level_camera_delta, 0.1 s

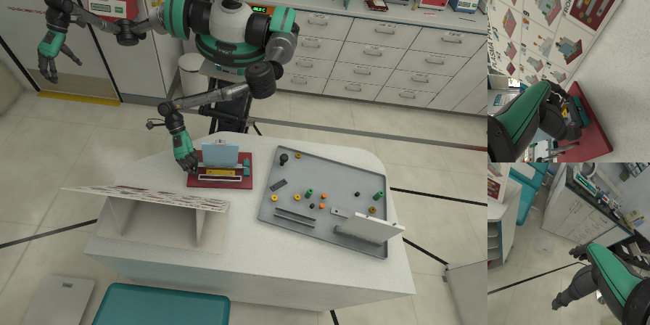R -608 647 803, 0 100 1, -45 1 -89, 96, tips 15 -12 123, 21 106 124, 4 106 125, -13 107 122, -28 104 102. L -128 820 534, 50 87 0, 0 0 100, 47, tips 14 -4 124, 15 -87 125, 6 -44 68, -10 -41 61, -21 -40 55. Base. Camera 868, 7 83 55, 100 -8 0

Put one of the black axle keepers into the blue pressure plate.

R500500500t500500500 L500502500500500500485t500495500i500505500m500500500r500500500l500500500 B500500500
